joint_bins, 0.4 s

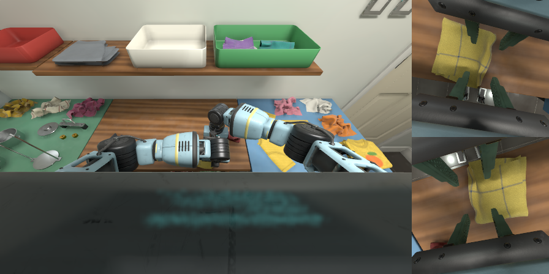R joints 68 11 -84 67 72 -80 -122, 457 -38 828, -12 7 -99, 6 100 6, 45. L joints 62 6 -92 91 38 -88 84, 378 -34 830, 30 6 -95, -6 -100 -8, 45. Torso joints 519. Base. Head 0 54. Camera 81 0 1434, 58 0 -81, 0 -100 0

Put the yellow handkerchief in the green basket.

125 122 121 114 128 138 125 105 122 128 124 119 122 139 125 104 128 128 128 128 128 128
